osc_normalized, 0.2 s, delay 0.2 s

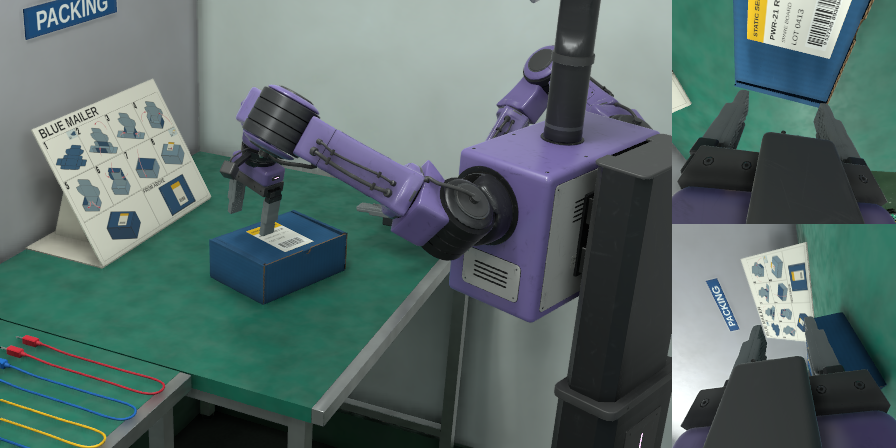R 545 -85 126, 95 30 -7, -7 0 -100, 47. L 557 214 155, 18 -1 -98, -98 0 -18, 80. Base. Camera -782 1396 929, 63 -66 -40, -71 -70 4

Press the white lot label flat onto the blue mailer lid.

[0.000, 0.000, 0.000, 0.000, 0.000, 0.000, 0.00, 0.011, 0.088, 0.012, 0.000, 0.000, 0.000, -1.00, 0.000, 0.000, 0.000]
